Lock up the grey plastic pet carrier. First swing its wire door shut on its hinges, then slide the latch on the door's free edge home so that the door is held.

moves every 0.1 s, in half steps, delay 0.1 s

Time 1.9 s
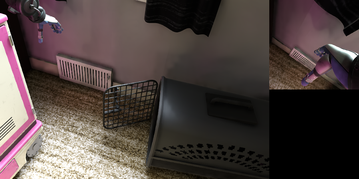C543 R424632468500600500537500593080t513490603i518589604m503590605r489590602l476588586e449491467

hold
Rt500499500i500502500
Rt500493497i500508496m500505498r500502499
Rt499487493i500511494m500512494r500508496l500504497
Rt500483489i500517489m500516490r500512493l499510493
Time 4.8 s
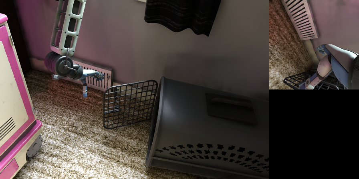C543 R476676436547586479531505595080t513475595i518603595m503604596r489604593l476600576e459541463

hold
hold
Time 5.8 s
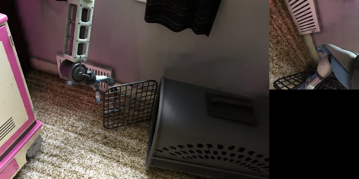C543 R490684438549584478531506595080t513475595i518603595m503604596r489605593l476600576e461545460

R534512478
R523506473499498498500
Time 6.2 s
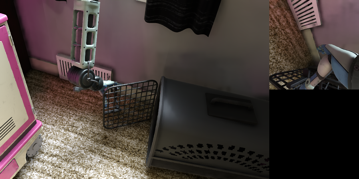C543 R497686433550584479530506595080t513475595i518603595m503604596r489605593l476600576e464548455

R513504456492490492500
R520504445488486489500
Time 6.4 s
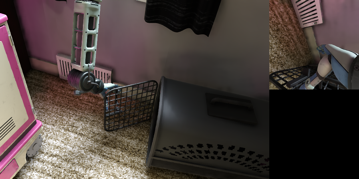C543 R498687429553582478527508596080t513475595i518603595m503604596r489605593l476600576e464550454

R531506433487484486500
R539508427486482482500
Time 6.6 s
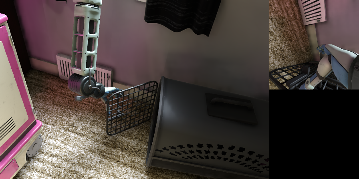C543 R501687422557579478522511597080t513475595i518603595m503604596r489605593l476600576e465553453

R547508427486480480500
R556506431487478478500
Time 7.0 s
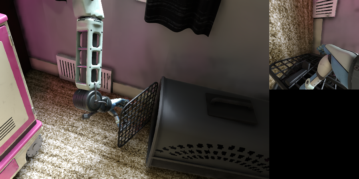C543 R512688407571567480509519598080t513475595i518603595m503604596r489605593l476600576e465563447

R568504449494480476500e515536448
R562502464497482479500e528516435
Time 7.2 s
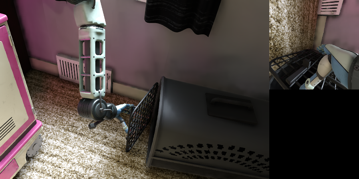C543 R520689402578560484503521598080t513475595i518603595m503604596r489605593l476600576e466568442

R556502473498486483500e528506437
R546500480499488485500
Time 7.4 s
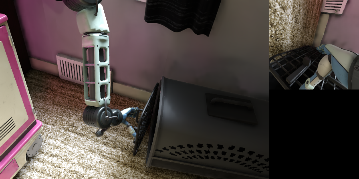C543 R527689398583554489499522598080t513475595i518603595m503604596r489604593l476600576e469571435

R534500486500490490500
R525502492501490494500e508504475
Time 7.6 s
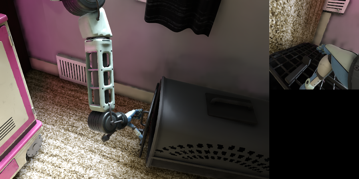C543 R531689396586550492496522597080t513475595i518603595m503604596r489604593l476600576e470572430

R522500493500490498500e513494472
R518500494500494500500e516488475
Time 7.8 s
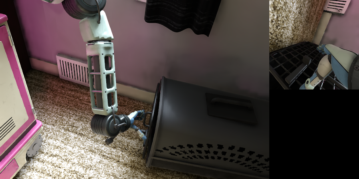C543 R534689396587549496493522597080t513475595i518603595m503604596r489604593l476600576e471573427

R515498498e515486481
R507500498500498500500e509488488
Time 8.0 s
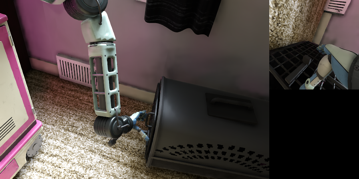C543 R536689395587549497491522597080t513475595i518603595m503604596r489604593l476600576e473573424

R504500499t499500500
Rt498500500
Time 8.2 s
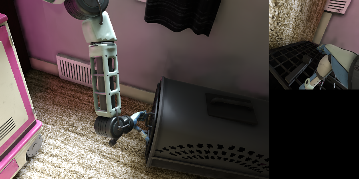C543 R536689395587549497491522597080t514475595i518603595m503604596r489604593l476600576e473572423

hold
R502500499t497500500
R495500495
R488502489
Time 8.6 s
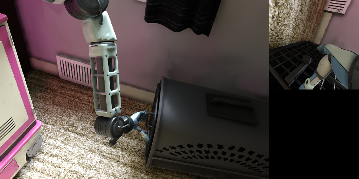C543 R536689395587549497491522597080t514475594i518603595m503604596r489604593l476600576e474572423

R482506479t497500500
R480508472500498500500t500500499
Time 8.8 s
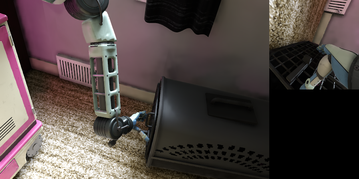C543 R535689394587549497490522597080t512475595i518603595m503604596r489604593l476600576e474572422

R487510468t501500500e510500467
R499510469e518492453
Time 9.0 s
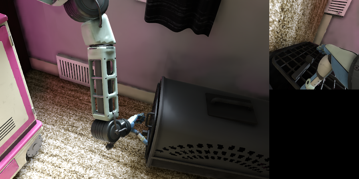C543 R533690391587549498490522597080t511475594i518603595m503604596r489604593l476600576e474573421

R514508477e514494460
R522506485
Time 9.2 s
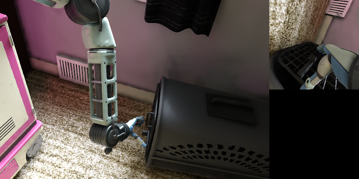C543 R533691388587549498490522597080t512475595i518603595m503604596r489604593l476600576e475573415

R520504493500498500500
R517500496t500503502i500497503m500496503r500496503l500497503
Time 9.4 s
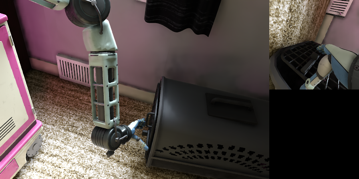C543 R535692386587549498489522597080t512475595i518603595m503604596r489604593l476600576e476574413

R507498498498498500500i500499501m500499501
R498496500496496501500t501511505i500495502m500496501r500495504l500496503
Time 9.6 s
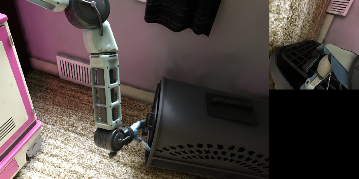C543 R537692386587549499489522597080t512476595i518603595m503604597r489604594l476599577e476574411

R494496501496494501500t500503502i500494504m500495503r500495503l500496504
R494496501496494501500t500505503i500491506m500491506r500494503l500495504
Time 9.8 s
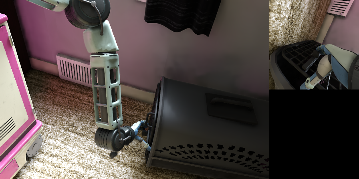C543 R537691385587549499487524596080t513479597i518601597m503602598r490601596l476596579e476574412

R494498499496496501500t500505503i500497503m500499501r500497501l500499501
R497498497494496501500t500510503i500496501m500498500r500496502l500498501
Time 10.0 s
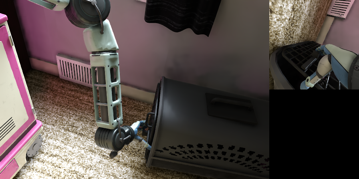C543 R536691385587550501485525596080t513482599i517597600m503597601r490597598l476593582e476573413

R498498493494496501500t500501501i500494503m500495503r500496503l500494504
R500498492494496501500t500505503i500490504m500489505r500493503
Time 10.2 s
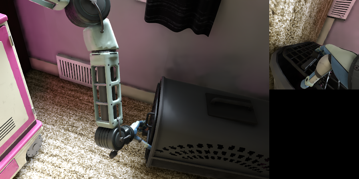C543 R536691385587550501484527595080t513487601i517594601m503597601r490595599l476592583e476573414

R500498492494494501500t500505503i500497502m500490504r500489502l500495503e504490501
R499500489491494502500t500510502i500500499m500489501r500489501l501495503e507486496
